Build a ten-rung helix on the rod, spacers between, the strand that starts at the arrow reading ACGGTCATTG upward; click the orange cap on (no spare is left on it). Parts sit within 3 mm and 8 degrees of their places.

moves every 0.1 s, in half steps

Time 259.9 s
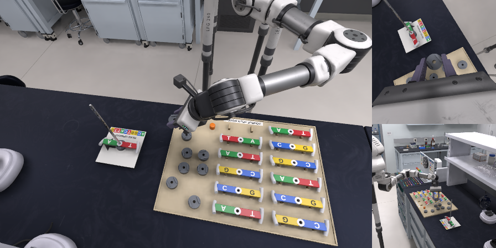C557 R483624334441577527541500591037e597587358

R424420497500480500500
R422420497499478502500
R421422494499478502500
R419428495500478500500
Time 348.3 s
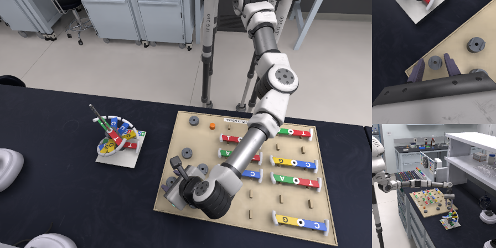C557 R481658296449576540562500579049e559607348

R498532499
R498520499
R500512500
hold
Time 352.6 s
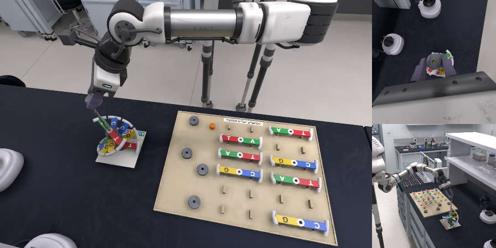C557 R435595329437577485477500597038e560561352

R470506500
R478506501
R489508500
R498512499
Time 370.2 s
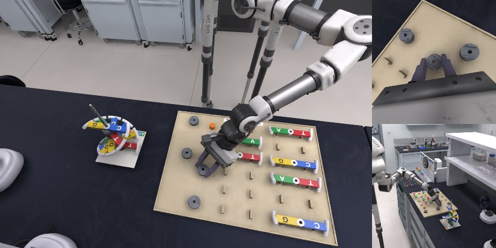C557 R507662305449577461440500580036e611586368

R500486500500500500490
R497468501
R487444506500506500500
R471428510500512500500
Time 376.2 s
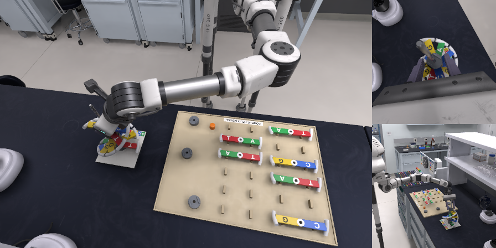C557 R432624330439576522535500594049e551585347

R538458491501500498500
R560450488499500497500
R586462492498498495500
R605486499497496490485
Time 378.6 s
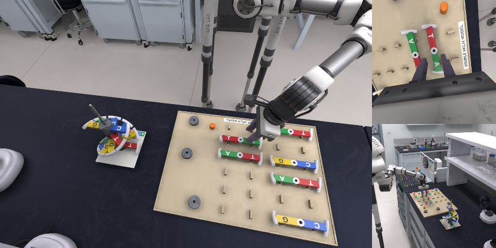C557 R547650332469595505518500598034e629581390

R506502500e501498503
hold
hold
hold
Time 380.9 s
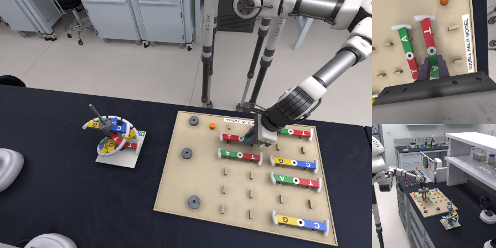C557 R547657332469595506518500598019e629585389

R480428501500498500500
R455424500500492500500
R430428498500488500500
R415436498500486500500
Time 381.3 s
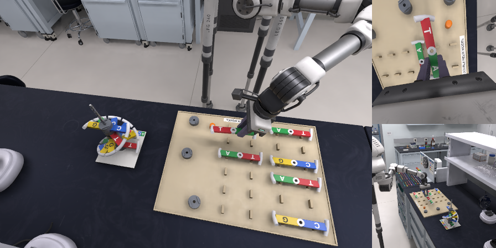C557 R539643331469595504513500599019e625576386

R409442498500486500500
R409446498500484500500
R409446498500484500500
R406446499499484502500
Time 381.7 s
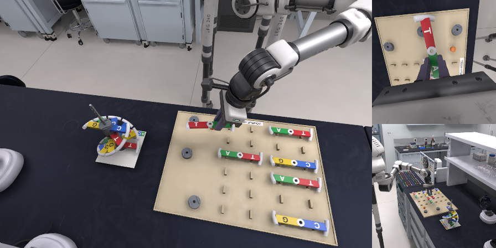C557 R516629331470595500500500600019e614567375

R406446499499484502500
R409446498499486502500
R409446498500486500500e431482457
R409448498500484500500e429494456
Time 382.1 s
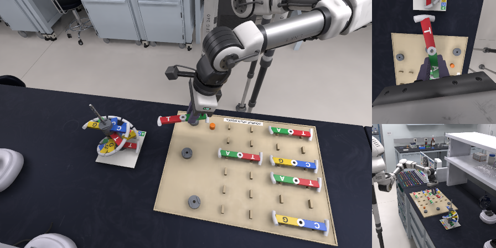C557 R499619330470595497490500599019e600560366

R407448497499484502500e425490461
R407446497499484502500e422496462
R409446498500484500500e416494467
R407448497500484500500e412504467
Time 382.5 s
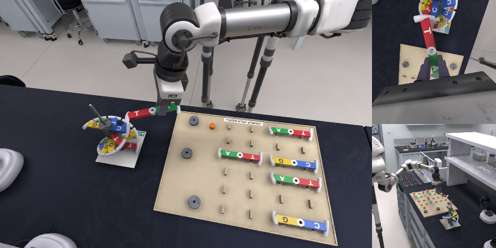C557 R476606329470595493476500597019e582559357

R404450499499484502500e407498474
R403456498499484502500e404488483
R403462498500484500500e399498486
R406474499500486500500e402506489
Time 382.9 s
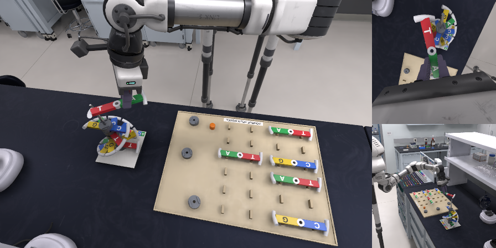C557 R455597328471595490465499594019e561558353

R415486498499488502500
R435496497497490501500
R454502498497492501500
R470504500
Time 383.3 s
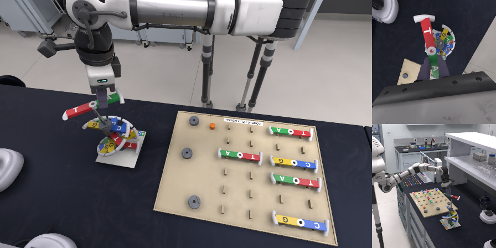C557 R442596328472595487459500591019e546558353

R483504500500498500500
R492502499
R496502500
R498502499
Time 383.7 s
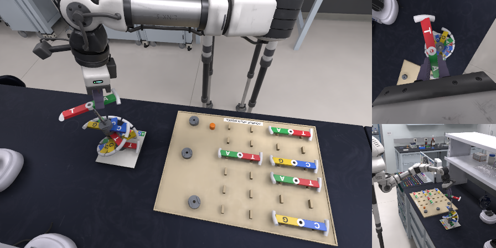C557 R440597328472595487458500591019e543558353

hold
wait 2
R496498505
R494500511500498500500
R489502517
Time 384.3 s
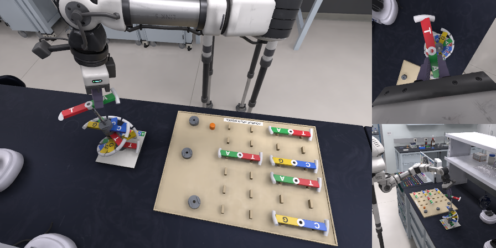C557 R440597328472595487457500591019e542558353

R487504519
R490504515
R492506510
R496508505
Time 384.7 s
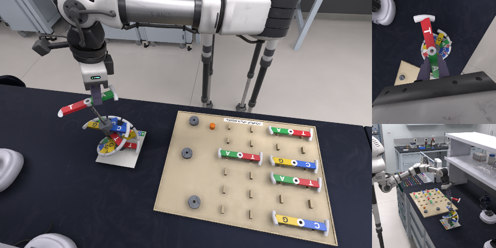C557 R437598332472595486457500590019e541558353

R499510502
R500512500
R500516500
R500524500
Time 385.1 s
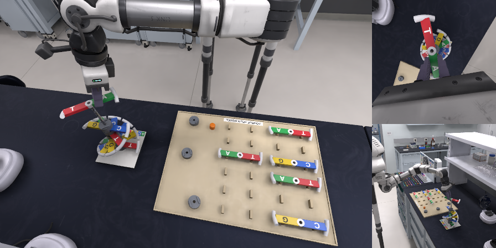C557 R437600332472595486457500590019e541559353

R500534500
R500548500
R500560500
R500566500
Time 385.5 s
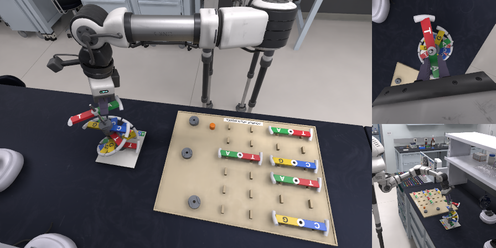C557 R437609332472595486457500590019e542563351

R500562500
R500552500
R502540501
R502528501
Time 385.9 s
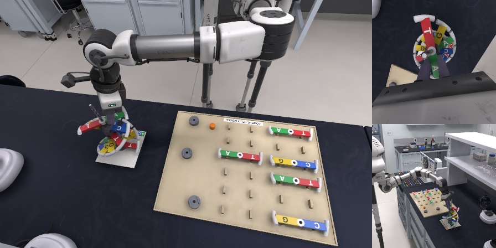C557 R437622332472595486457500590019e543568350

R500516500
R500508500
hold
hold
R500502500
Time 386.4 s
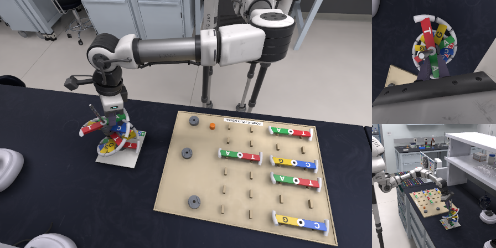C557 R437624332472595486457500590019e543569349

R500500500503500499513
hold
R500500500500500500500
hold
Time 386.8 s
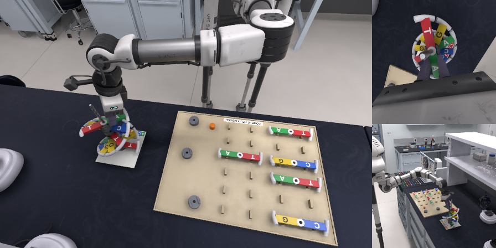C557 R437624332472595487457500590020e543569349

hold
hold
R500498500
R507488503
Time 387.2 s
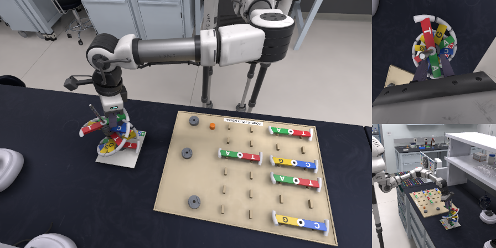C557 R437624332472595487457500590032e543569350

R517476506
R536456511500498500500
R557442513499496502500
R580448502498494506500
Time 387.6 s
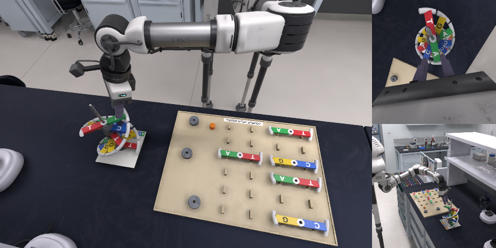C557 R447613334471594485455500590032e551564350

R596462489497490509517
R596474465494486511500
R586482440494484511500
R568494416494484511500
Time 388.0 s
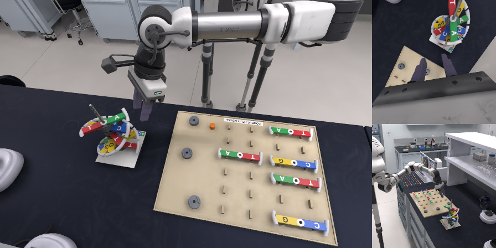C557 R466608325465591478446500584046e573562353

R553506404494484511500
R548526405494484511500
R549546409492484510500
R548562422492484510500
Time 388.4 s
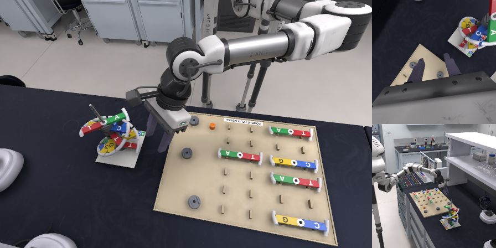C557 R477615305462587469437500577049e583568355

R547572430492486510500
R547580436492486510500
R548582439491484507500
R548580441491484507500
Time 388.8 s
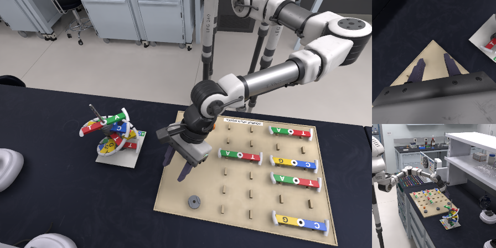C557 R488633292460582459428500570049e591579356

R547578443490486509500
R543572448493488508500
R536562454493488506500
R527546467494492504500
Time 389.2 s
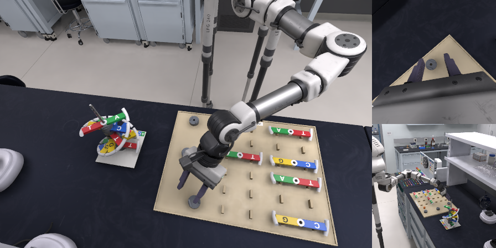C557 R496646282460578452423500564049e595589357

R518530479495494502500
R511516487
R505510493499498502500
R501504496
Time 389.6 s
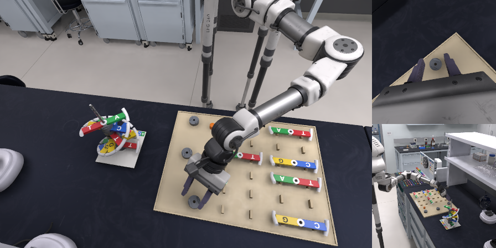C557 R499651279460576449421500562049e596593358

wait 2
R500500500
R500502500
R503516499
R503530499
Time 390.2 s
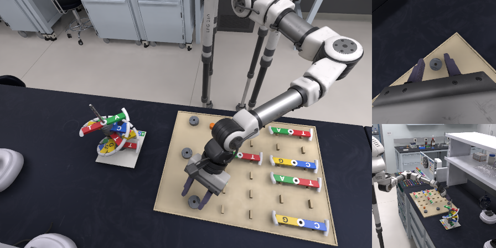C557 R499651279460576449421500562049e596594358

R503544499
R501546498
R501536498
R500522500
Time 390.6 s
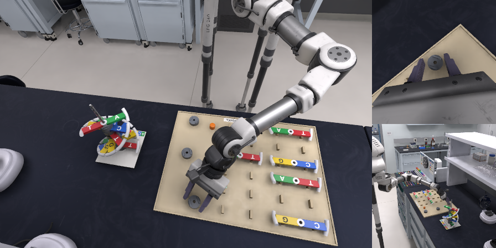C557 R499660279460577450421500562049e595599358

R500508500
hold
hold
R500500500500500500481
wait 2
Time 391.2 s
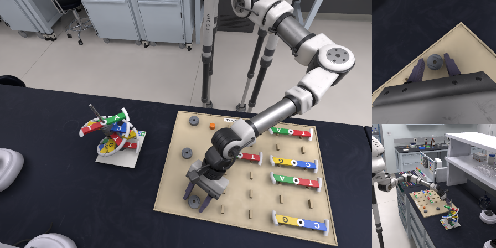C557 R499662279460576449421500562049e595600358

hold
hold
hold
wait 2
R500486500500500500490
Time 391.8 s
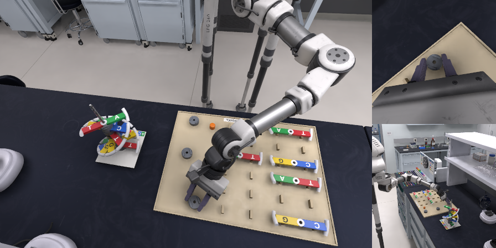C557 R499662279460577449421500562038e595600358

R497468501
R488444508500504500500
R475426521500510500500
R457418535500518500500
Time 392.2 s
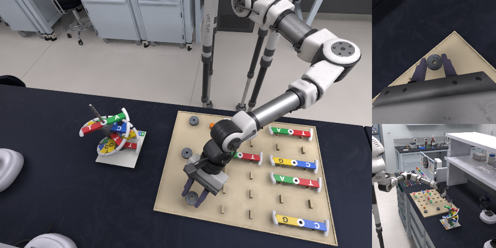C557 R497651281458576451423500564038e596594358

R441420549501526498500
R433424554500528500500
R432426558500528500500
R432428558500528500500
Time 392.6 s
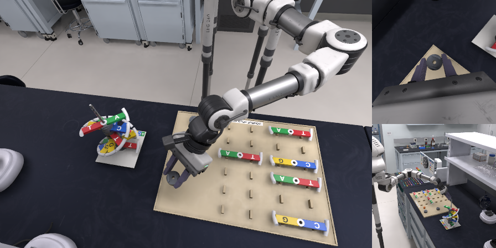C557 R485636290451577458435500576038e592585356

R432426558500530500500
R432426558500530500500
R432426558500528500500
R432428558500528500500
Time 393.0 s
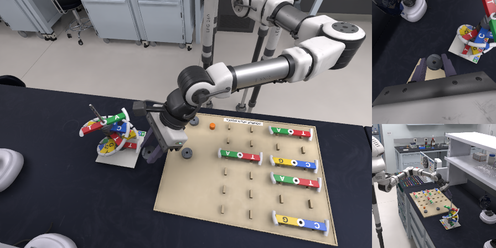C557 R470620302443577470453500588038e585579353

R432426558500530500500
R432428558502530501500
R432430558500528500500
R433438558500528500500
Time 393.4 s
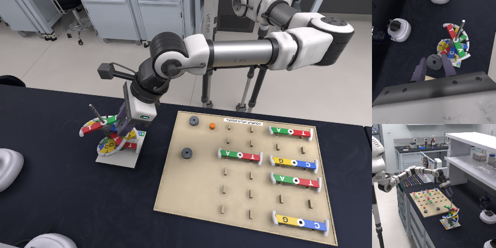C557 R453602316438577484476500597038e574573351

R437448555500526500500
R447466544499522502500
R460484534499516502500
R475498521502510501500
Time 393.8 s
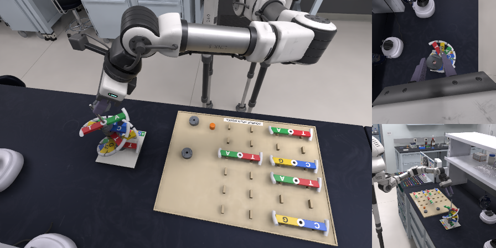C557 R442595325436577494491501600038e563571349

R487502512
R493502506500502500500
R496502505
hold
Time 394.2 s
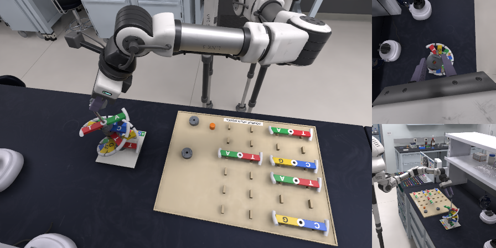C557 R439595328436577497495500600038e561572349

hold
hold
R490500503
R479500505
R470502506
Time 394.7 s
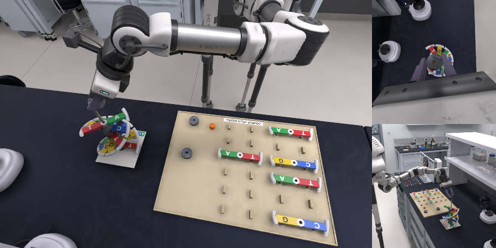C557 R437595328436577497495500600038e559571349

R467502507
R472504507
R479506505
R489508502
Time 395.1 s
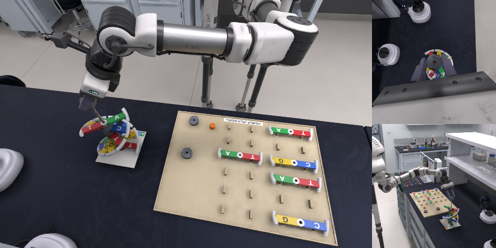C557 R431596329436577497495500600038e554571349

R497510501
R500514500
R501518498
R500530500
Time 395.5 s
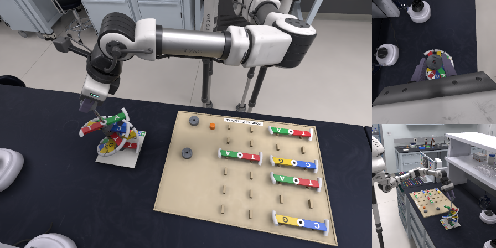C557 R430599329436577497495500600038e554572348

R500542500
R500560500
R500574500
R500568500
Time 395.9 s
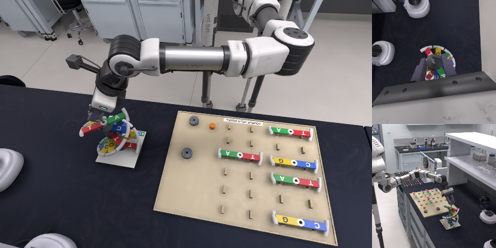C557 R430609329436577497495500600038e555578347

R502554501
R502536501
R500522500
R500510500
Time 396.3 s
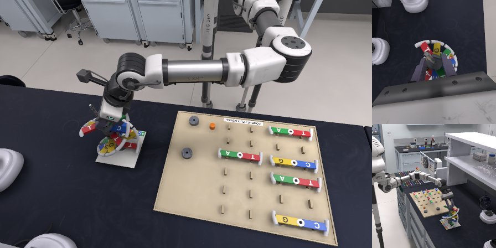C557 R430620330436577497495500600038e556582347

hold
hold
R500502500
R498500499501500498511
hold
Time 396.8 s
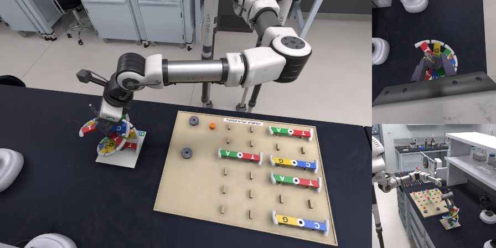C557 R430620330436577497495500600038e556582347

hold
R500500500
R503498499
R509488499
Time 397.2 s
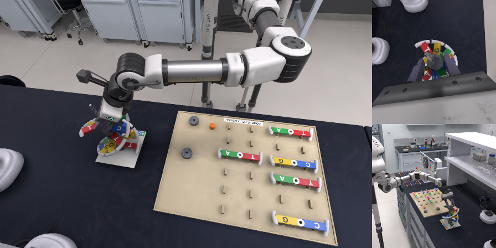C557 R431620329436577497495500600049e556582347

R519474501
R540458500
R563450498499502497500
R588464492500504494500
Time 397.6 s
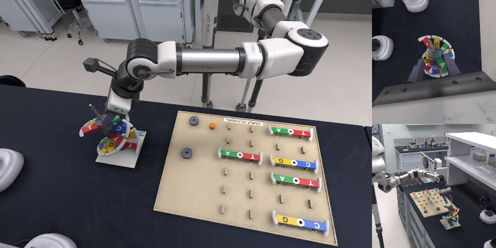C557 R441611329437577497496500600049e563578348

R606486486501506492485
R611508482500506489500
R611522484500506487500
R608534485500508487500
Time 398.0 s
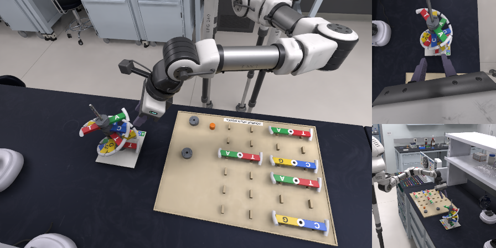C557 R462612327442581499499500600038e581579352

R608542485500508487500
R606548484500508487500
R606550486500508489500
R604550485500506489500
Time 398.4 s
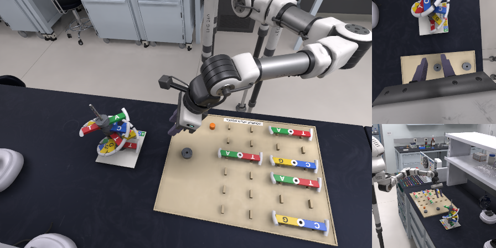C557 R488623324449586503506500600034e596584358

R604550485500506487500
R604550485499506487500
R603550487498508489500
R604548485500508489500
